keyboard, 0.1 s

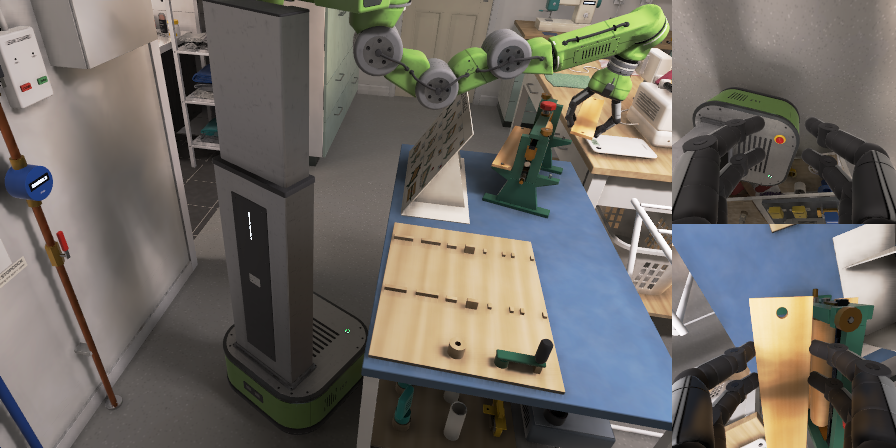R 665 446 1137, -15 98 12, -84 -19 50, 48, tips 18 -33 146, 18 32 146, -18 32 146, -18 -32 146. L -320 1020 1531, 12 98 -17, 47 10 88, 40, tips 18 28 147, 18 -27 147, -18 -27 147, -18 27 147. Base. Camera 1574, 2 56 83, 100 -3 0

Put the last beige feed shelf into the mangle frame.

R> x15 B -1 -4 0.7
